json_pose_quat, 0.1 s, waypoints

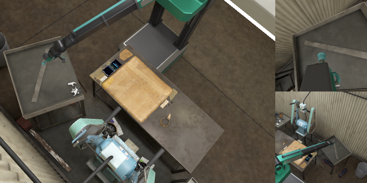R 989 -289 181, 71 -22 -67, -43 -89 -17, 40. Camera 1281 562 1755, -36 -15 -92, -68 72 15
{"arm": {"position": [0.989, -0.289, 0.181], "rotation": [0.015, 0.882, -0.236, 0.407], "gripper": 0.040}}

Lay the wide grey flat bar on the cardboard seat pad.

{"arm": {"position": [0.996, -0.303, 0.160], "rotation": [-0.001, 0.881, -0.249, 0.402]}}
